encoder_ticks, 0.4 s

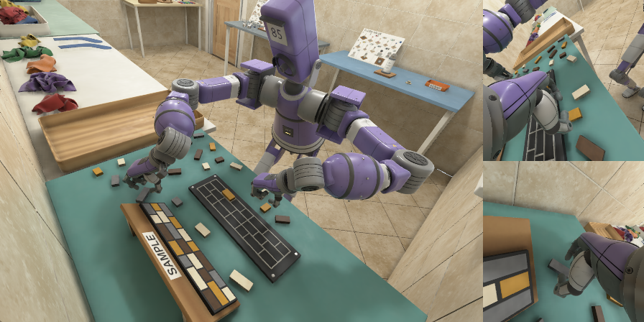R joints 128 24 -93 68 -122 101 -74, 670 -203 31, 0 1 -100, 42 -91 0, 20, tips 17 22 107, 17 71 108, 6 44 74, -10 40 66. L joints 128 53 -90 104 121 -68 -52, 474 116 41, 0 0 -100, 14 99 0, 15, tips 17 -26 106, 17 -68 108, 6 -43 74, -10 -40 66. Torso joints 296. Base. Camera 954 277 605, -67 -37 -64, -55 83 10
3502,2322,991,2822,661,3195,1205,20,17,22,107,17,71,108,6,44,74,-10,40,66,3504,2647,1026,3230,3421,1279,1458,15,17,-26,106,17,-68,108,6,-43,74,-10,-40,66,296,0,0,2048

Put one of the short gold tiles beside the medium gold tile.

3501,2322,991,2821,661,3195,1204,20,17,23,106,17,72,107,6,44,75,-10,40,66,3476,2643,1034,3203,3442,1239,1363,15,17,-26,106,17,-68,107,6,-43,74,-10,-40,66,296,0,0,2048
